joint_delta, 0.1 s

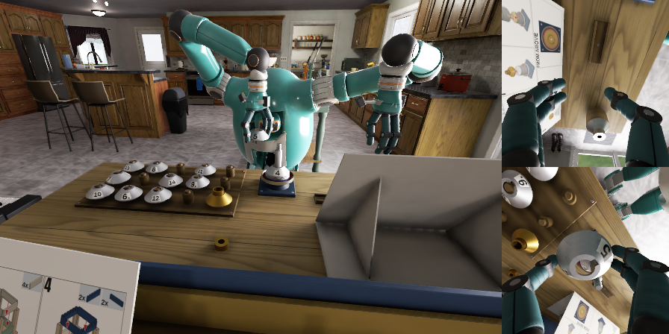R joints 154 40 -104 109 -50 66 108, 361 36 180, -1 1 -100, -92 40 1, 76, tips 0 -49 145, 12 45 147, -12 45 147. L joints 134 105 -97 110 -70 96 -131, 415 397 204, 0 -1 -100, -95 -30 0, 57, tips 0 37 146, 12 -37 147, -12 -37 147. Torso joints 413. Base. Camera 1119 260 423, -86 -28 -42, -31 95 0

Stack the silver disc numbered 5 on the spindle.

R494427530403518535469485t500509500i500492500m500493500 L500500500500500500500499t500500500i500501500m500500500
